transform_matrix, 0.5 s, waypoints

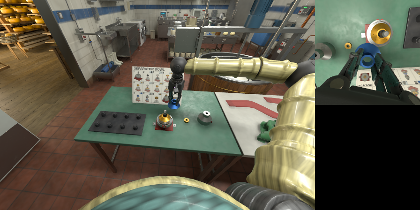R 636 -283 182, 0 -1 -100, 67 74 0, 33. Head -16 42. Camera 130 -24 653, 71 -20 -68, -28 -96 0
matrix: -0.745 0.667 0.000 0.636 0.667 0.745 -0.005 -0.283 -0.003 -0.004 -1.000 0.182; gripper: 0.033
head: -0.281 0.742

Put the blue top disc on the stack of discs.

matrix: -0.745 0.667 -0.003 0.599 0.667 0.745 -0.001 -0.209 0.002 -0.003 -1.000 0.181; gripper: 0.023
